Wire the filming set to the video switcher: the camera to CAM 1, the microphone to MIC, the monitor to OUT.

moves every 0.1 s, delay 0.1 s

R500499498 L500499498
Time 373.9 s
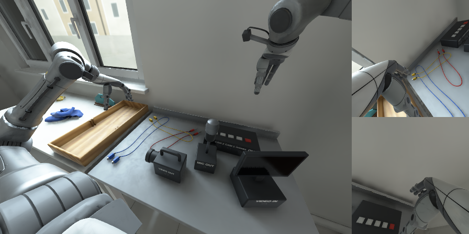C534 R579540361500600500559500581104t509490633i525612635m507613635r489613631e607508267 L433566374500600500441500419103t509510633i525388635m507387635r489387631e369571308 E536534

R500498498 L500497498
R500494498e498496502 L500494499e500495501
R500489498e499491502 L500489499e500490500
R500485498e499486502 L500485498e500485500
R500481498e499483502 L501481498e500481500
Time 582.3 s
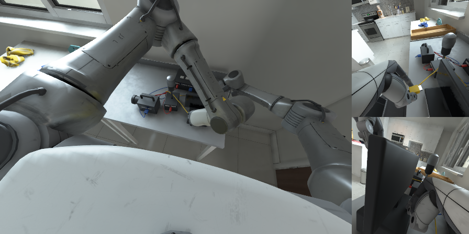C562 R537653351470590469405473512000t522547587i519551634m506547580r489544571e611591295 L525630315511592538599486506006t516466634i518435635m507452568r489453560e488542344 E515562

L507549499507511506500t502468487
L505543501506510505500t502468487e516538484
Ri499504501 L503535501504507503500t503468487e505540489
L501527501503505502500t503468487e497538493
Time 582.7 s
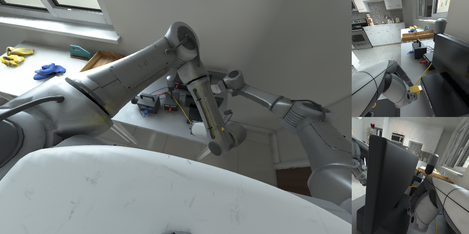C562 R537653351470590469405473512000t522547587i519551634m506547580r489544571e611591295 L529650315508588546599496490006t516466634i518435635m507452568r489453560e500557335 E515562

Ri499505502 L501520501502504502500t503468487e496529495
Ri498507502 L500516502502503502500t503469487e496523496
Ri498506502 L500512501502502501500t502472489i504528488e496518497
L500509501t501481494i503520493m500500499e495515498
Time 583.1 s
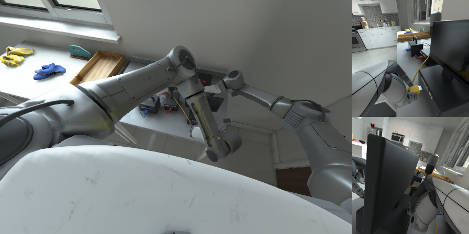C562 R537653351470590469404473512000t522547587i519550634m506547580r489544571e611591295 L530659315508587549599500484006t516466634i518435635m507452568r489453560e500570332 E515562

Ri498507502 L499504501500501500500t500486496i501515495e497508499
Lt500486496
Lt501485496
Lt502484495
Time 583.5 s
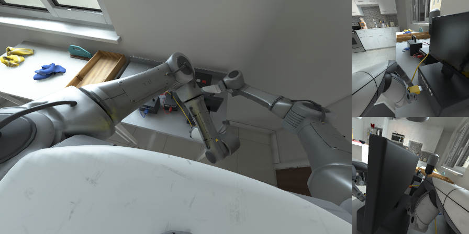C562 R537654351470590469405473512000t522547587i519551634m506547580r489544571e611592295 L530662315508587549598501482007t516467634i517435636m507452567r489453560e499574332 E515562

Lt501483495i502516495
Ri498508502 Lt501484495
L499501501t502484495
Ri498509502 L498501502t502483495
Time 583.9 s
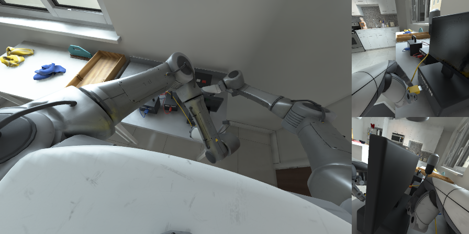C562 R537654351470590469405473512000t522547587i519551634m506547580r489544571e611592295 L530661315508587549598501482007t516466634i517435636m507452567r489453560e499574332 E515562

Ri498507502 Lt502483495m500500501
Lt502483495
Ri498508502 Lt502484495
Lt502484495
Lt502484495
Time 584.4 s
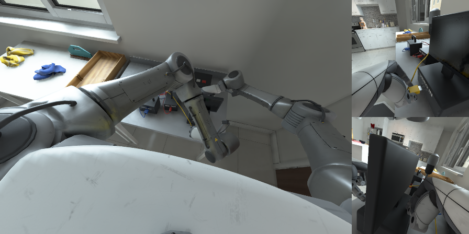C562 R537654351470590469405473512000t522547587i519550634m506547580r489544571e611592295 L530662315508587549598501482007t516466634i517435636m507452568r489453560e498574332 E515562

Lt502483495
Lt502483495
Lt502484495
Lt502484495
Ri498509502 Lt502484495
L501500502500500499500t502484495e496505501
L502501504t502484495e494508501
Ri498509502 L501501505t502484495e492509502
Ri498510502 L500500505t502484495e492508502
L500500505501500499500t502484495
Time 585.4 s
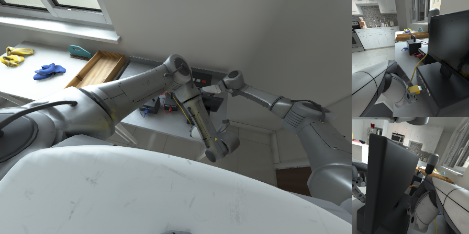C562 R537654351470590469405473512000t522547587i519550634m506547580r489544571e611592295 L530662316508587549598501482007t516466634i517435636m507452568r489453560e496577332 E515562

L500500505t502484495
L500500505t502484495
Ri498510502 L500501506t502484495
Ri498511502 L501501508t502482495i503518494
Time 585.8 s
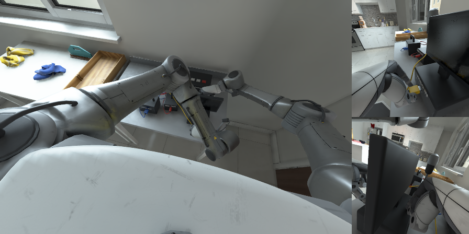C562 R537654351470590469404473512000t522547587i519550634m506547580r489544571e611592295 L531662318509586550598500482007t516466634i517434636m507452568r489453560e495578333 E515562

L501501510t502479493i504522492
Ri498512503 L502501511t502476492i504525490e501494502
L501501512t503473490i505528488e503491502
Ri497513503 Lt503470488i506530486
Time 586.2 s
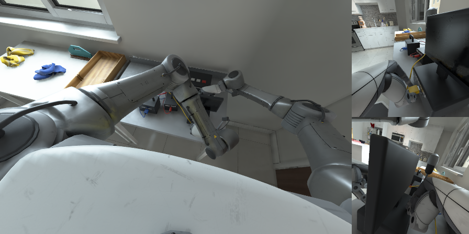C562 R537654352471590469404473512000t522547587i519551634m506547580r489544571e611592296 L531662320509586550598500482006t516466634i516434636m507452568r489453560e495577334 E515562

Ri497514503 L501500507t504467486i507533484
Ri497514503 Lt504467486
Ri497515503 Lt504468486
Lt504468486
L500500504t504468486
L499500502t504468486
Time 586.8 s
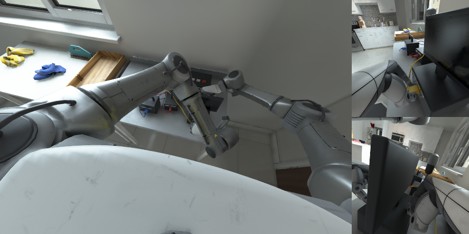C562 R537654352471590469404473512000t522547587i519552634m506547580r489544571e611592296 L531662321509586550598500482005t516465634i517434636m507452568r489453560e496575334 E515562

L499501499t504468486e498505499
L499500498t504468486e497507499
L499500498t504468486e497507499
Lt503472489i506529487
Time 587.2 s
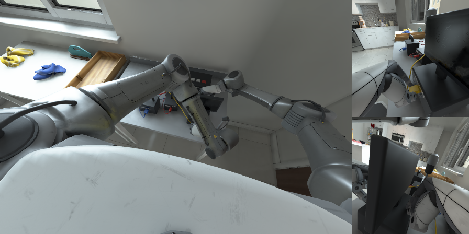C562 R537654351470590468405473512000t522547587i519551634m506547580r489544571e611592295 L531662320509586550598500482005t516465634i517435636m507452568r489453560e495577333 E515562

Lt503469487i506532485
Lt504468486i507533484
Lt502477492i504524491
L499500500t501493498i501507498
Lt500501500i500499500
hold
R497515496
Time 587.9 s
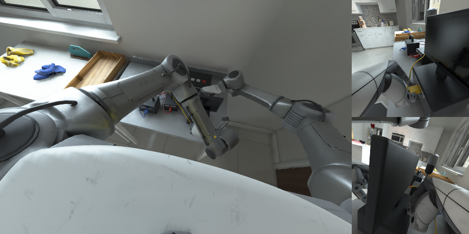C562 R537654351470590468405473512000t522547587i519552634m506547580r489544571e611592295 L531662320509586550598500482008t516467634i516432636m507452568r489453560e494577333 E515562

R498511496 Lt500501500i500500499
R498506497 L499498500t500503500i500497500
R498501497 L499491497t499507499i499493499m500500502r500502504
R498495498i497514503 L498482493t499506500i499492500m500500505r500503507e508481502
R498488498 L497472492i500496500m500503506r500502508e512469503
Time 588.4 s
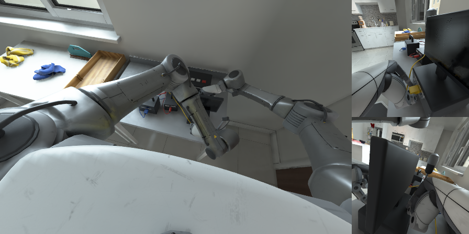C562 R537653350471590468404474512000t522547587i518556636m506547580r489544571e611591294 L531661319509586550598500482013t515470634i516429636m507452568r489454561e494577333 E515562

R499480499i500499500 L498465492t500501500m499502508r500501506e513459504
R500474499i501491498 L499459494t500499500m499501505r500500504e518445501
R500473499i502491498 L498459495i500501500r500500503e520439497
R499482499i501493498 L499473497m500500502e514456496
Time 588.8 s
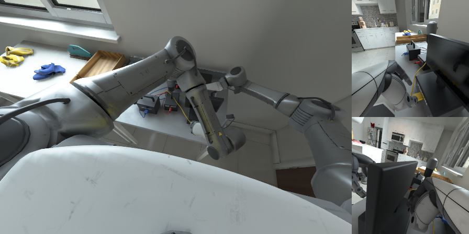C562 R538647350472591468404475512000t522547587i517559636m506547580r489544571e614587294 L531648316510586550598499482018t515474634i516425636m507454577r489457570e500560333 E515562

Lm500500502e505483498
R498499500 L498499500
Lm500499502
hold
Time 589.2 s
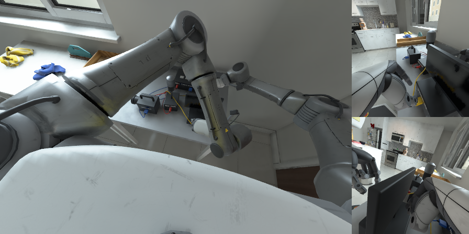C562 R537642350472590468404474512000t522547587i519551634m506547580r489544571e616584294 L530641315509586550598500482017t515473634i516425636m507454579r489457571e504549333 E515562

hold
R499500498 L500500498
R498500499 L500500497
L499500498
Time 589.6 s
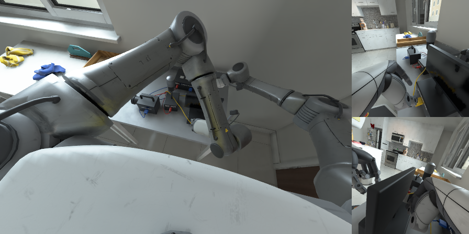C562 R537642350472590468404474512000t522547587i519551634m506547580r489544571e616585294 L530641315509586550598500482017t515473634i516425636m507453580r489457571e504549332 E515562

hold
hold
R499499500 L498499500
R502494508 L496500503498500497500t500504500i500497500
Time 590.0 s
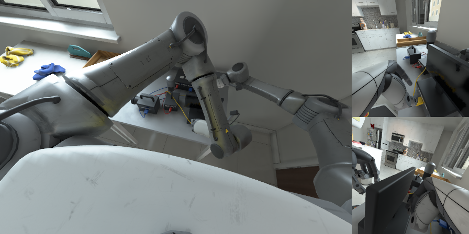C562 R537642350472590468404474512000t522547587i519551634m506547580r489544571e615585294 L530641315509586550598500482017t515473634i516425636m507453580r489457571e504549332 E515562

R505488519 L494499507496500495500t499507500i500493500
R506483528 L495490506495500496500t499510500i500490500
R505481531 L498478502497500499500t499509500i500492500
R506482528 L502474495502500503500e509476494
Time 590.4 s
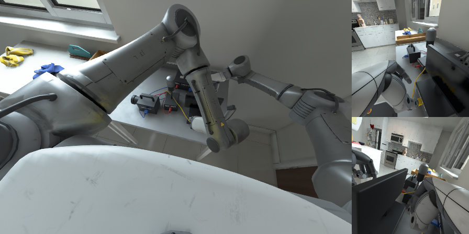C562 R539638357471590468404474512000t522547587i519551634m506547580r489544571e612582298 L529640317513588546598495483027t514480634i516418636m507453580r489457571e499547336 E515562

R505484522 L504477491505500505500e522472483
R503489512 L503487492505500504500e519483485
L501495496e507494494
hold
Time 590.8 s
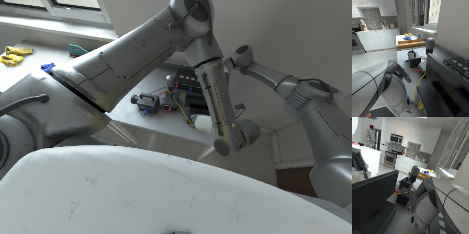C562 R541632367471590468404474512000t522547587i519551634m506547580r489544571e606579304 L530630315509586550598500482035t513485634i516414636m507453580r489457571e504537332 E515562

R498501500
hold
hold
hold
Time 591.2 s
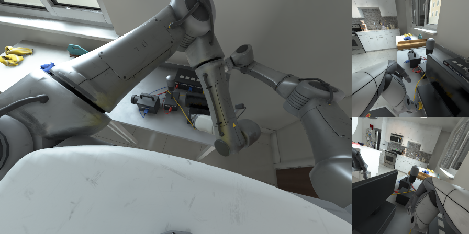C562 R541631367472590468404474512000t522547587i519551634m506547580r489544571e606578304 L530630315509586550598500482035t513485634i516414636m507453580r489457571e505536331 E515562

hold
hold
hold
L498499499
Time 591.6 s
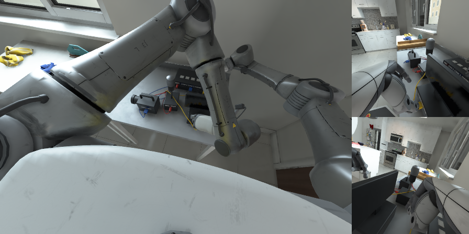C562 R541631367472590468404474512000t522547587i519551634m506547580r489544571e606578304 L530630315509586550598500482035t513485634i516414636m507453580r489457571e505536331 E515562

hold
hold
hold
hold
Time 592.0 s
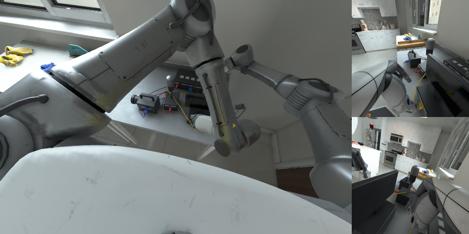C562 R541631367472590468404474512000t522547587i519551634m506547580r489544571e606578304 L530630315509586550598500482035t513485634i516414636m507453580r489457571e505536331 E515562

done
